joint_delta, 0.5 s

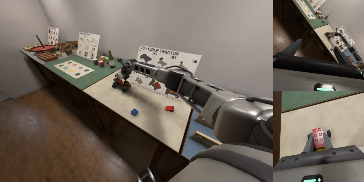R joints 72 23 -72 46 -100 45 -14, 714 -172 62, 57 33 -75, 51 -86 1, 30. L joints -15 66 71 112 -65 90 7, 334 411 372, 71 -55 -44, -39 -83 40, 110. Torso joints 330. Base. Head -26 40. Camera 116 -37 453, 68 -34 -65, -44 -90 0

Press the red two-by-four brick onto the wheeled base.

R488489505475515496470490 L500501498500500499500500 B500500500 E500500
